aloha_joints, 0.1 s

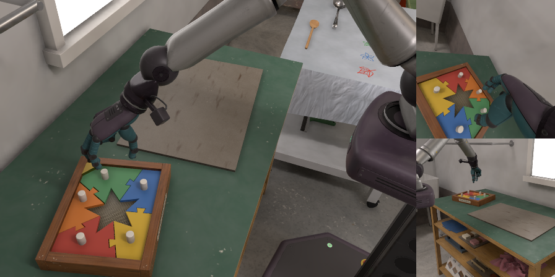R joints -22 52 22 74 -11 21 -14, 579 418 1008, 1 0 -100, 61 80 0, 60, tips 15 10 125, 24 84 126, 6 85 125, -10 40 66, -21 39 59. Torso joints 772. Base. Camera 133 796 1610, 36 -63 -69, -84 -53 5
[-0.377, 0.906, 0.382, 1.296, -0.189, 0.361, -0.243, 0.63, 0.015, 0.010, 0.125, 0.024, 0.084, 0.126, 0.006, 0.085, 0.125, -0.010, 0.040, 0.066, -0.021, 0.039, 0.059, 0.772, 0.000, 0.000, 0.000]

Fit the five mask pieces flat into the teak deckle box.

done
